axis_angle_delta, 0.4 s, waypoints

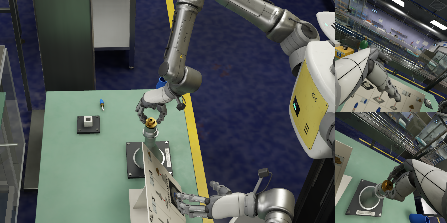R 602 -153 231, -1 -1 -100, 95 -30 0, 32, tips 15 26 134, 26 75 135, 6 75 136, -11 44 71. L 535 277 395, 46 -77 -44, -88 -46 -12, 104, tips 9 10 133, 25 -112 135, 6 -113 135, -11 -113 131. Base. Camera 818 1113 1595, -15 -68 -72, -99 14 7

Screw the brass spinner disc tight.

right position: 0.0 -0.1 0.0; rotation: 0.02 0.00 1.00 40.1; gripper: 3.2; thumb: 0.0 -0.1 0.0; index: 0.0 0.0 0.0; middle: 0.0 0.0 0.0; ring: 0.0 0.0 0.0
left position: 0.0 -0.1 0.0; rotation: 0.79 0.30 0.53 0.1
base: 0.0 0.0 0.0
